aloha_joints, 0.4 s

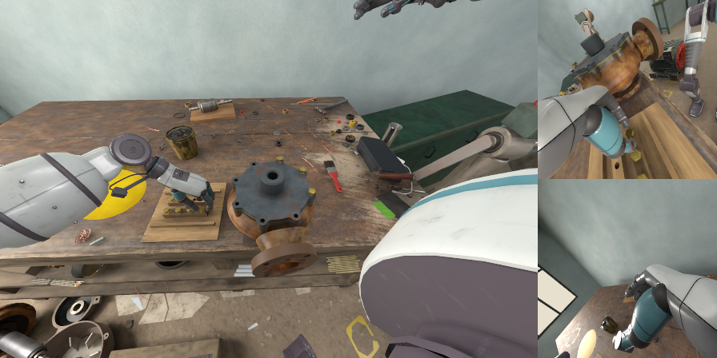R joints 33 137 -50 88 -134 -66 -34, 546 -679 507, 31 87 -38, 94 -34 -2, 84, tips 21 6 153, 30 110 155, 6 110 155. L joints 104 28 -88 97 112 -68 -66, 602 -78 50, -2 -2 -100, 59 80 -3, 11, tips 21 -36 153, 23 -82 155, 9 -54 93. Torso joints 426. Base. Head -38 48. Camera 201 -49 557, 53 -42 -74, -62 -78 0
[1.819, 0.490, -1.541, 1.685, 1.963, -1.183, -1.148, 0.09, 0.021, -0.036, 0.153, 0.023, -0.082, 0.155, 0.009, -0.054, 0.093, 0.581, 2.394, -0.874, 1.534, -2.334, -1.154, -0.590, 0.70, 0.021, 0.006, 0.153, 0.030, 0.110, 0.155, 0.006, 0.110, 0.155, 0.426, 0.000, 0.000, 0.000, -0.670, 0.837]

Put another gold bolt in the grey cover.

[1.816, 0.491, -1.542, 1.683, 1.962, -1.182, -1.152, 0.08, 0.021, -0.038, 0.153, 0.024, -0.077, 0.154, 0.009, -0.054, 0.093, 0.581, 2.394, -0.873, 1.534, -2.334, -1.154, -0.590, 0.70, 0.021, 0.006, 0.153, 0.030, 0.110, 0.155, 0.005, 0.111, 0.155, 0.426, 0.000, 0.000, 0.000, -0.670, 0.837]
